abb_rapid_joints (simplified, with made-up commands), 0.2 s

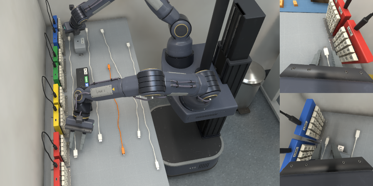R joints 9 42 5 77 -65 49 -79, 635 -387 59, 34 -43 -83, -91 -36 -19, 31. L joints 5 52 14 75 -84 67 -58, 645 315 38, 31 61 -73, 94 -30 14, 33. Torso joints 440. Base. Camera 492 912 1123, -12 -60 -79, -98 19 0
T_ROB_R: MoveAbsJ [9.4,42.0,4.6,76.8,-64.5,49.4,-79.4], v10, fine, tool0;
T_ROB_R: g_MoveTo 30.9;
T_ROB_L: MoveAbsJ [4.7,52.4,14.1,75.2,-84.1,67.4,-58.0], v10, fine, tool0;
T_ROB_L: g_MoveTo 32.9;
Set_torso [439.9];
Set_base [0.0,0.0,0.0];

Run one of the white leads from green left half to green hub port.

T_ROB_R: MoveAbsJ [9.4,42.0,4.6,76.8,-64.6,49.3,-79.3], v10, fine, tool0;
T_ROB_L: MoveAbsJ [4.4,53.2,12.7,75.7,-86.1,67.1,-55.9], v40, fine, tool0;
T_ROB_L: g_MoveTo 29.9;
Set_base [0.1,-0.1,0.0];
